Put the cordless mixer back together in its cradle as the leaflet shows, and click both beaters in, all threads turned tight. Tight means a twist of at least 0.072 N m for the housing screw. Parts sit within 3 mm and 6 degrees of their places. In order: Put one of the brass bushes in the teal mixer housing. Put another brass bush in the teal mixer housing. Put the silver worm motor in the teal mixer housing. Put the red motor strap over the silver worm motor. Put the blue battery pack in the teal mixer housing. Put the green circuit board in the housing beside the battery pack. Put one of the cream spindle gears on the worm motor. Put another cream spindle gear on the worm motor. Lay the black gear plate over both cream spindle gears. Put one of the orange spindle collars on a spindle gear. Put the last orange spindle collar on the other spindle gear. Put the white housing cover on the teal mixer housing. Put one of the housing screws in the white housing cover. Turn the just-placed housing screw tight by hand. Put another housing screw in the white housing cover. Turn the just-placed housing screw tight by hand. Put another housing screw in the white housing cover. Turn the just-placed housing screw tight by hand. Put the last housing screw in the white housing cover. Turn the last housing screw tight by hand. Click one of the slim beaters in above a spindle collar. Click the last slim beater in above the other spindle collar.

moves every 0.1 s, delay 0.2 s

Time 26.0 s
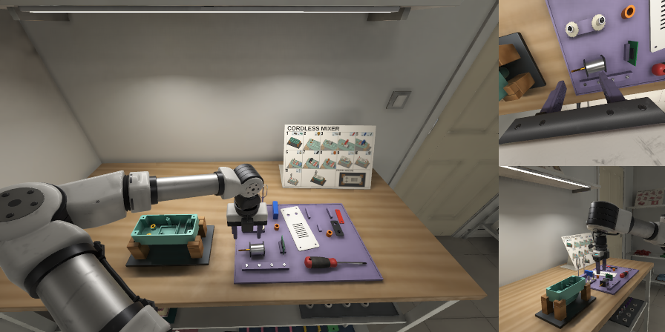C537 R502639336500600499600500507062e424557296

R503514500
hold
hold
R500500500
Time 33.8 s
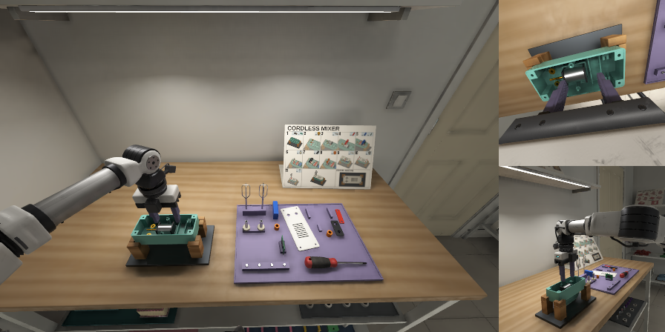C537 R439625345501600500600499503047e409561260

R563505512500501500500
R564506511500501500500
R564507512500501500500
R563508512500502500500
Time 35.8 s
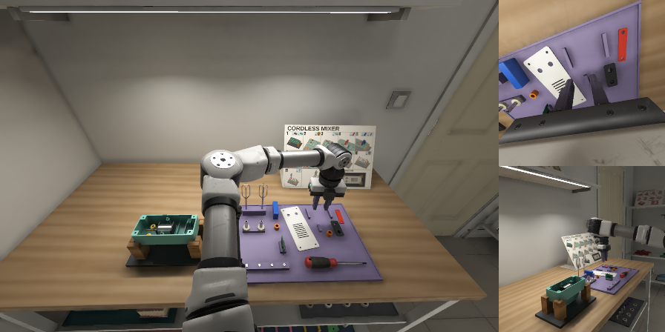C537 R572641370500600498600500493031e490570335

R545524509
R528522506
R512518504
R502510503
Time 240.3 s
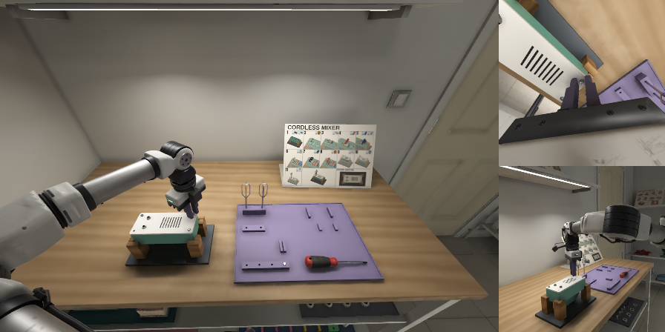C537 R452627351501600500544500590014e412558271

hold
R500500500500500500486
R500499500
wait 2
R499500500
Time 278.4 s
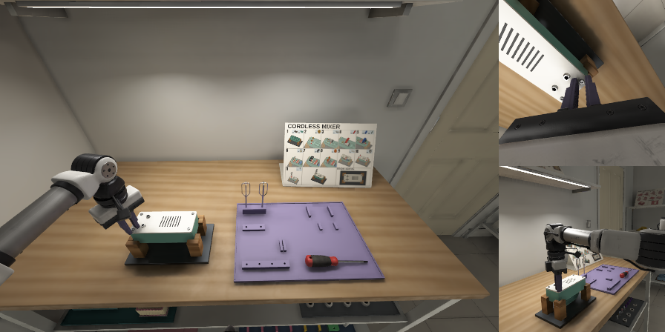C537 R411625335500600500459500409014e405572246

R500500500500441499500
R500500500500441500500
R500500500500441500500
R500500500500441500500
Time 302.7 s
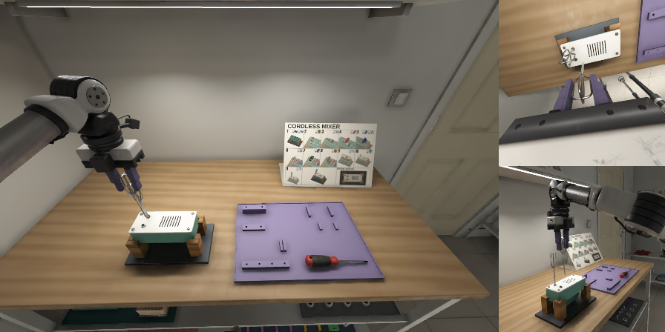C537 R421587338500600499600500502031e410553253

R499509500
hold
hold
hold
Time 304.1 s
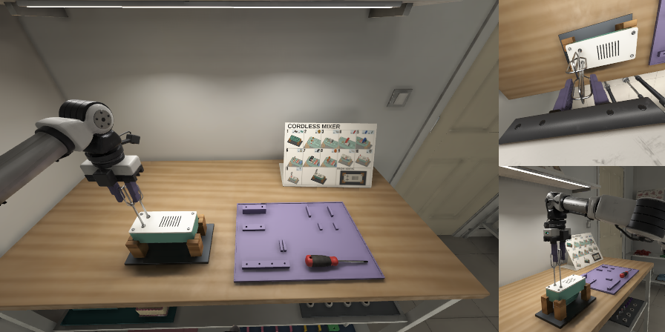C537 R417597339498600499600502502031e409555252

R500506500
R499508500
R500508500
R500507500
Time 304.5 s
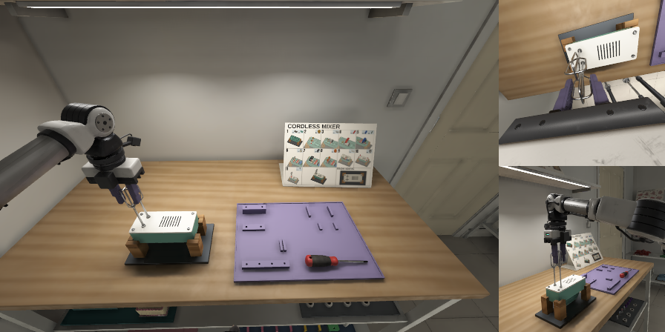C537 R417598339498600499600502502031e409556252

R500508500
R500510500
R500510500499500500500
hold
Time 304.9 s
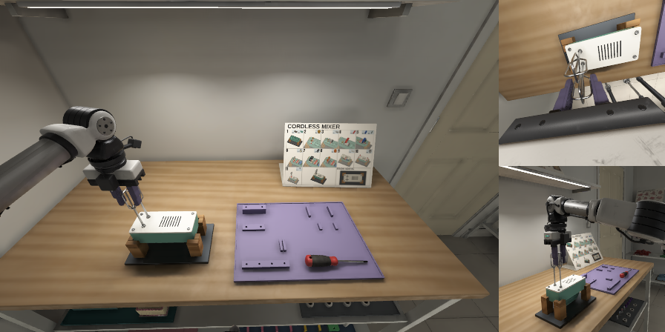C537 R417600339497600499600503502031e408557252

hold
hold
R500502500
R500498500
hold
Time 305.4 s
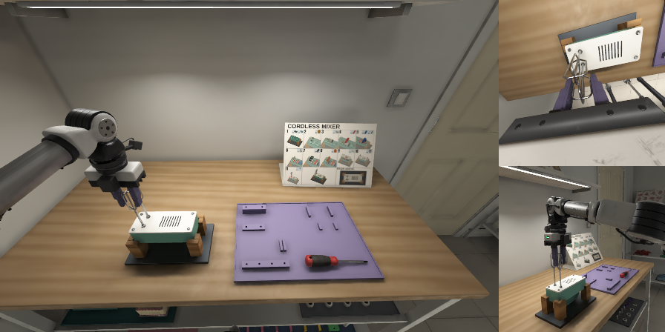C537 R417601339497600499600503502031e408557251

hold
R500499500
hold
hold
hold
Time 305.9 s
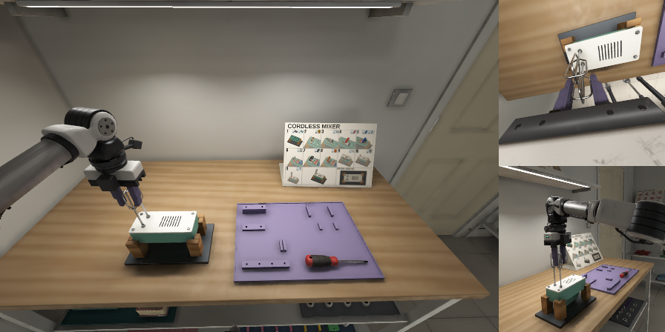C537 R417600339498600498600503502031e409557251

R500499500500500500515
hold
hold
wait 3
R500499493
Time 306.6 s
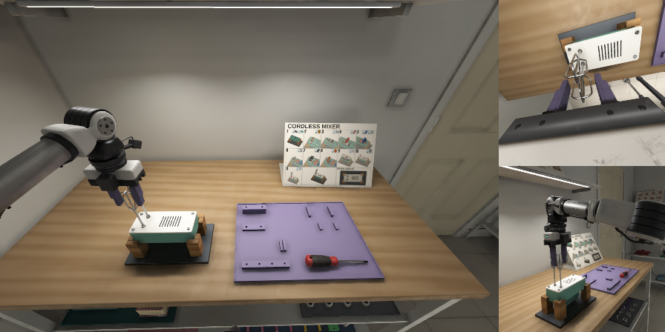C537 R417600339498600498600502502046e409556252

R501497482
R501494467
R500492455
R500492453
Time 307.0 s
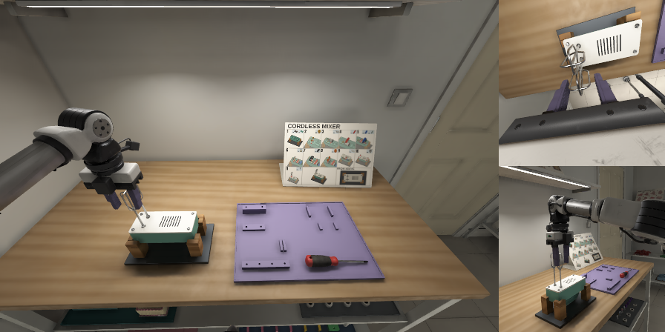C537 R417599334498600498600502502046e409556248

R501493461
R501496476
R500499490
hold
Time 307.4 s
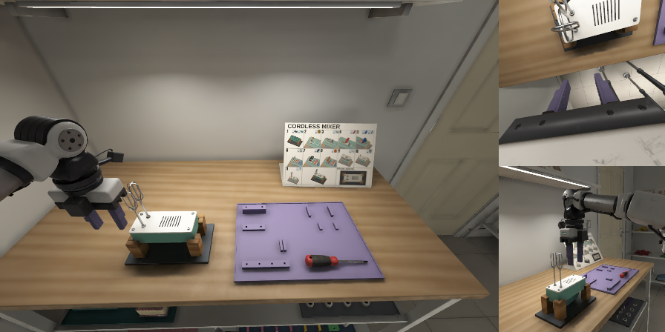C537 R418596316497600499600503502046e410556231

R500500500
hold
hold
hold
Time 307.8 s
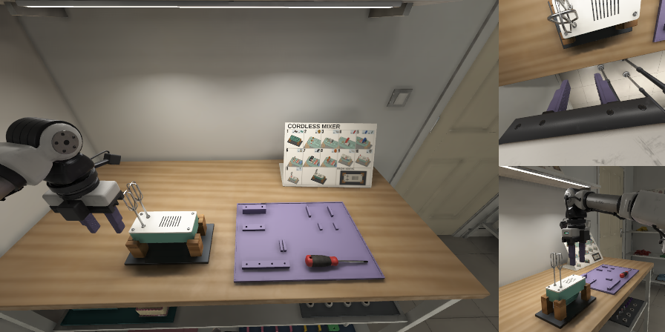C537 R418596315498600498600502502046e410556228

hold
hold
hold
hold
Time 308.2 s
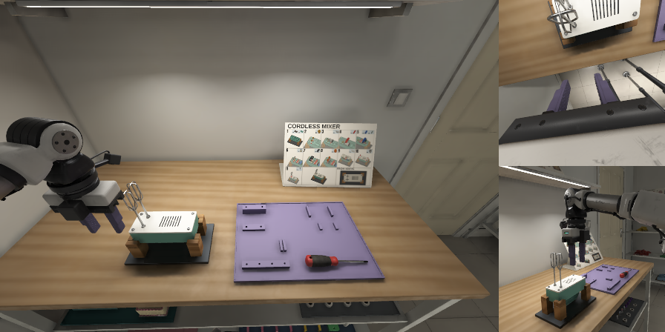C537 R418596315498600498600502502046e410556228

hold
hold
hold
hold
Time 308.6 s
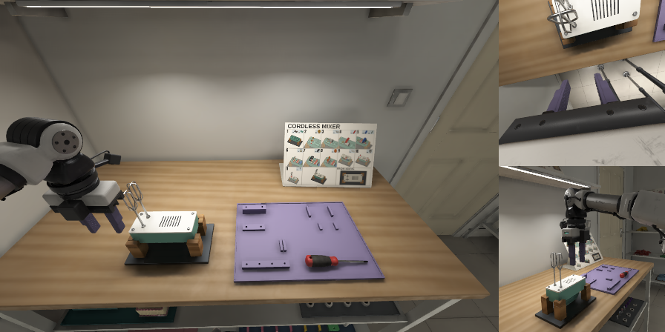C537 R418596315498600498600502502046e410556228

done
